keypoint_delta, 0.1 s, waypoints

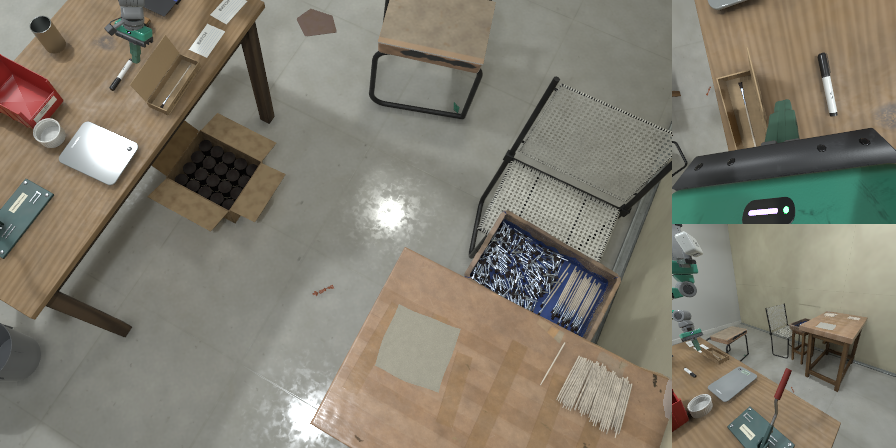R -664 1544 1131, -19 91 -38, -90 0 44, 0. Base. Camera 1867, 0 94 34, 100 0 0

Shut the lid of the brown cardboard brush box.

R502514500500500500501500501 B500500500
